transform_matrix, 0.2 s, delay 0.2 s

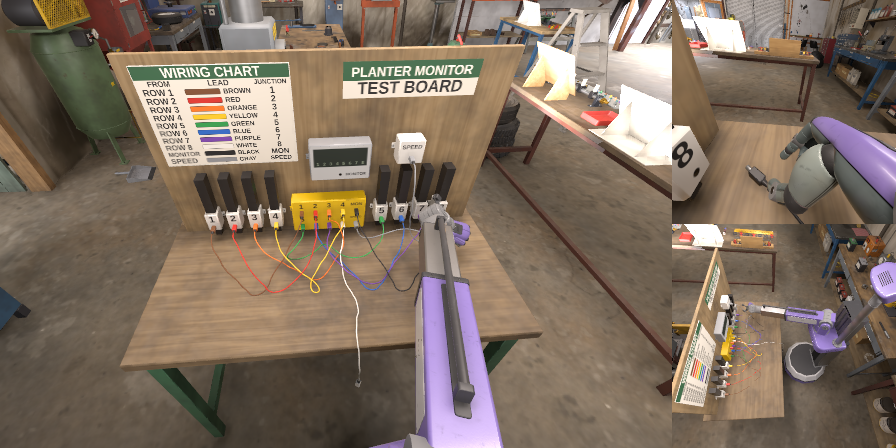R 734 -415 919, 49 -19 -85, -39 -92 -2, 14, tips 15 24 122, 15 71 123, 6 36 87, -9 31 78, -19 32 70. Base. Camera 38 154 1692, 72 -14 -67, -19 -98 0
matrix: 0.777 -0.393 0.493 0.734 -0.345 -0.919 -0.189 -0.415 0.527 -0.023 -0.849 0.919; gripper: 0.014; thumb: 0.015 0.024 0.122; index: 0.015 0.071 0.123; middle: 0.006 0.036 0.087; ring: -0.009 0.031 0.078; little: -0.019 0.032 0.070
base: 0.000 0.000 0.000

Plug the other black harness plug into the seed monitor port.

matrix: 0.777 -0.392 0.493 0.736 -0.344 -0.920 -0.189 -0.414 0.527 -0.023 -0.849 0.919; thumb: 0.014 0.024 0.122; middle: 0.006 0.036 0.086; ring: -0.009 0.031 0.077; little: -0.018 0.032 0.070
